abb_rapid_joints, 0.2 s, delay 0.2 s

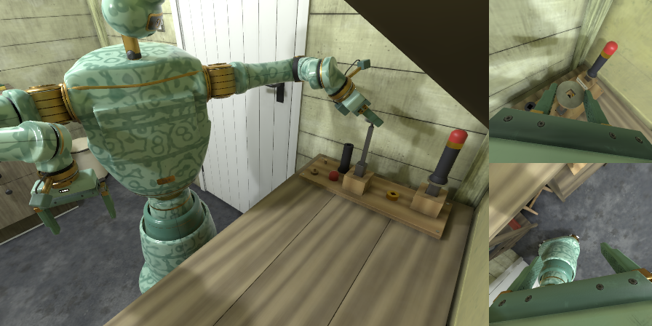R joints 112 55 -100 138 -119 102 -130, 360 -202 929, 0 0 -100, 0 -100 0, 110. L joints 112 96 -89 123 85 -122 -53, 417 599 1050, 32 71 -63, 91 -41 0, 49. Torso joints 253. Base. Camera 911 -7 1354, -78 31 -54, 39 92 -4
T_ROB_R: MoveAbsJ [112.0,55.4,-100.2,137.8,-118.8,101.9,-130.1], vmax, fine, tool0;
T_ROB_R: g_MoveTo 110.0;
T_ROB_L: MoveAbsJ [111.7,96.5,-89.4,123.3,85.3,-121.9,-53.3], vmax, fine, tool0;
T_ROB_L: g_MoveTo 49.3;
Set_torso [253.2];
Set_base [0.0,0.0,0.0];

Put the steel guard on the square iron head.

T_ROB_L: MoveAbsJ [110.6,96.9,-90.2,124.0,83.2,-120.4,-52.7], vmax, fine, tool0;
T_ROB_L: g_MoveTo 37.8;
Set_base [0.3,-0.2,0.0];
